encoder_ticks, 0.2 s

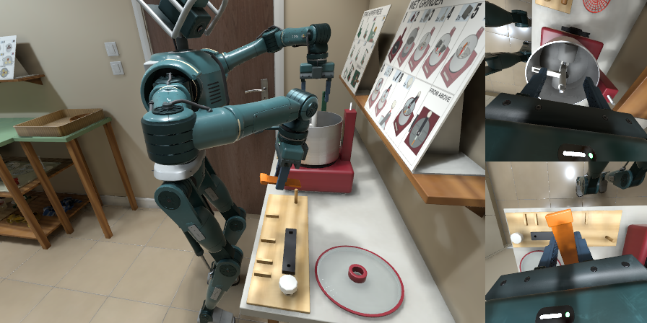R joints 89 76 -91 119 -81 97 39, 330 -327 193, -23 2 -97, -7 100 4, 31. L joints 109 16 -96 83 -72 92 -31, 475 31 317, 0 0 -100, 99 -13 0, 69. Torso joints 436. Base. Camera 306 -905 551, -11 88 -45, 99 8 -7
3057,2907,1007,3402,1122,3147,2496,31,3292,2234,957,2994,1234,3094,1694,69,436,0,0,2048

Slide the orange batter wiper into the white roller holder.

3062,2859,1032,3338,1236,3157,2652,0,3302,2232,964,2986,1243,3107,1691,69,436,0,0,2048
